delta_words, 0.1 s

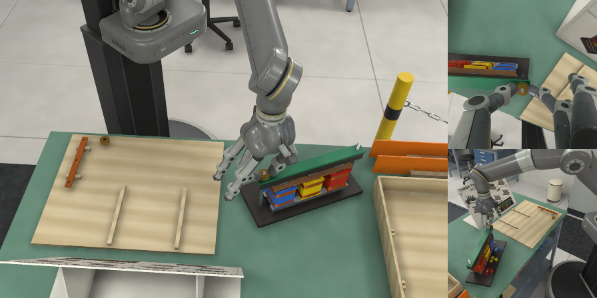R 99 829 668, 0 100 0, -93 0 -37, 19, tips 0 -22 175, 30 98 176, 0 20 177, -30 101 174. Base. Camera 1795, 1 75 66, 100 -1 0

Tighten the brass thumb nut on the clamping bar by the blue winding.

R away 1 cw 26 close 14t500522490i500500499m500465483r500495502 B500500500
